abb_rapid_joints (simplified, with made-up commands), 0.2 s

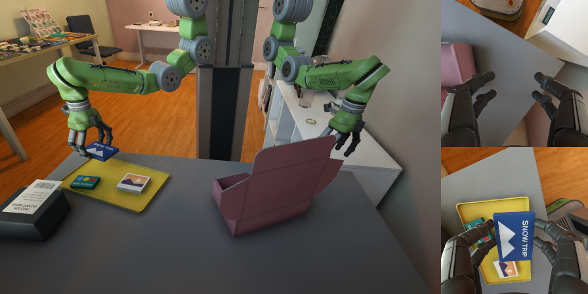R joints 58 -14 63 59 54 -140 -150, 294 -542 82, -2 2 -100, -83 56 3, 65, tips 19 -40 146, 18 41 146, -18 41 146, -18 -40 146. L joints 4 -15 80 45 56 -142 -29, 505 229 142, 0 0 -100, -17 98 0, 66, tips 19 41 147, 18 -41 147, -18 -41 147, -18 41 147. Torso joints 677. Base. Camera 987 -275 541, -80 21 -57, 21 98 6
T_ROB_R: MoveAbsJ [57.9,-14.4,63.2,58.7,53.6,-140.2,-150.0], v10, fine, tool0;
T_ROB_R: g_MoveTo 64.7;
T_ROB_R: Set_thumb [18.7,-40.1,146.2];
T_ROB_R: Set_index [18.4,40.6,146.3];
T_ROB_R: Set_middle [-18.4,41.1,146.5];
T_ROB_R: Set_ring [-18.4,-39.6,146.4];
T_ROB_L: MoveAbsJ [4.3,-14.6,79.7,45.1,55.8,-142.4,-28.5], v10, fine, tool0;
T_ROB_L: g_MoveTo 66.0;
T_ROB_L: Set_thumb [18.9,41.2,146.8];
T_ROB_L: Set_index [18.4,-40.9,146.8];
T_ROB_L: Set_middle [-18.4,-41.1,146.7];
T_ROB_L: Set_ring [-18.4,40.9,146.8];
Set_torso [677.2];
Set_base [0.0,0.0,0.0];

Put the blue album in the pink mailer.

T_ROB_R: MoveAbsJ [56.0,-18.3,72.7,56.6,59.3,-147.6,-143.9], v200, fine, tool0;
T_ROB_R: g_MoveTo 50.3;
T_ROB_R: Set_thumb [18.7,-29.1,144.8];
T_ROB_R: Set_index [18.4,22.5,143.5];
T_ROB_R: Set_middle [-18.4,24.8,144.8];
T_ROB_R: Set_ring [-18.4,-22.7,143.7];
T_ROB_L: MoveAbsJ [4.4,-14.7,79.7,45.1,55.8,-142.4,-28.6], v10, fine, tool0;
T_ROB_L: g_MoveTo 66.3;
T_ROB_L: Set_thumb [18.9,41.2,147.2];
T_ROB_L: Set_index [18.4,-41.2,146.8];
T_ROB_L: Set_ring [-18.4,41.2,146.9];
